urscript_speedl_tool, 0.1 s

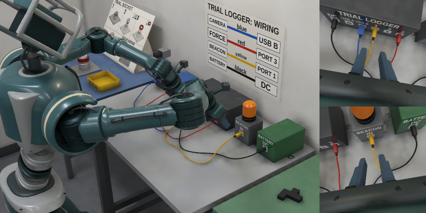R 173 886 1422, 46 83 30, 54 0 -84, 26. L 62 886 1589, 47 83 30, 53 1 -85, 27. Base. Camera 1006, -3 49 87, 100 6 0

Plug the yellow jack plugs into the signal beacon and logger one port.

speedl(in_tool([-0.023, 0.001, -0.065, 0.00, 0.00, 0.00]), a=5) # right
rq_move(194) # right
speedl(in_tool([-0.022, 0.001, -0.069, 0.00, 0.00, 0.00]), a=5) # left
rq_move(193) # left
set_base([0.000, 0.000, 0.00])
